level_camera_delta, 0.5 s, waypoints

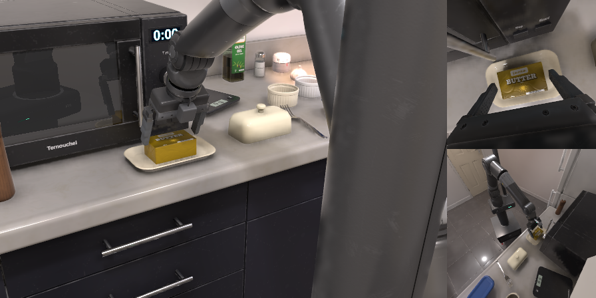R -106 411 978, -23 90 37, 85 0 53, 110. Camera 471, 1 42 91, 100 -2 0

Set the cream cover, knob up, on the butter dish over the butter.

R554445527501500501446
